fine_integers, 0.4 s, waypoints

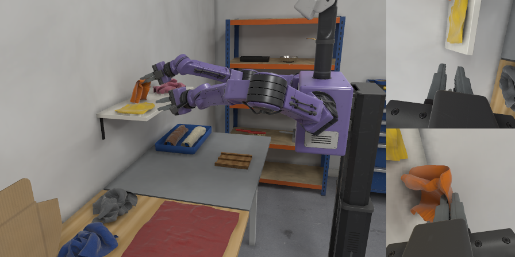R 826 -96 455, 94 5 -35, 34 2 94, 6. L 633 171 412, 92 -30 -26, -25 8 -97, 18. Base. Camera 148 1323 732, 28 -90 -32, -96 -29 -3
82551,-9646,45490,14321,15079,10500,640,63344,17131,41217,-12078,16607,-12762,1772,0,0,0

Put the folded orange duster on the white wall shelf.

79221,-10016,42527,14323,15082,10499,415,63342,17135,41223,-12077,16606,-12761,1772,-5,-1,2
